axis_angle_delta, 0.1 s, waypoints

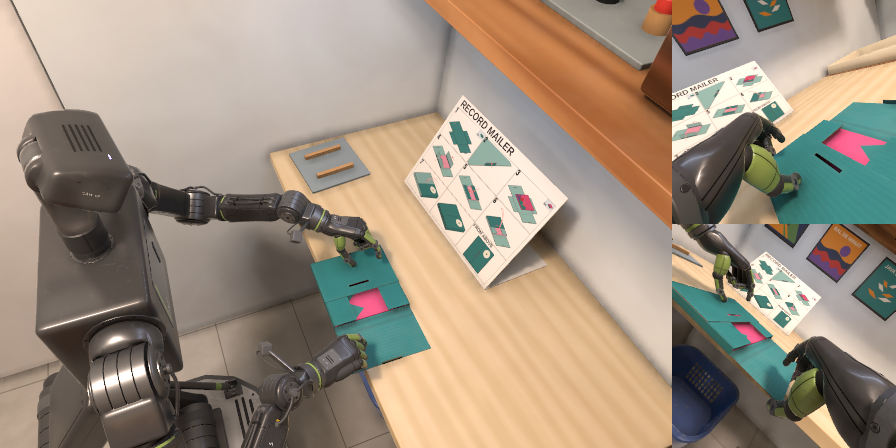R 428 -154 31, 47 17 -87, 82 29 50, 37, tips 15 11 124, 15 82 125, 6 43 74, -10 40 67, -21 39 60. L 550 75 48, 33 -42 -85, -83 31 -47, 35, tips 16 -12 124, 15 -82 125, 6 -43 74, -10 -40 66, -21 -39 59. Base. Camera 226 -638 1062, 22 63 -75, 94 -34 -1

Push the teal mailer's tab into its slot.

right position: 0.6 0.0 -2.1; rotation: 0.86 -0.51 0.04 0.1; gripper: 3.7; thumb: 0.0 0.0 0.1; index: 0.0 -0.1 0.0; middle: 0.0 0.0 0.0; ring: 0.0 0.0 -0.1; little: 0.0 0.0 0.0
left position: 0.0 0.0 -0.4; rotation: 0.73 -0.27 0.63 0.2; gripper: 4.0; thumb: -0.4 0.5 0.1; index: 0.0 0.0 0.0; middle: 0.0 0.0 0.0; ring: 0.0 -0.1 -0.1; little: 0.0 0.0 0.0
base: 0.1 0.0 0.0
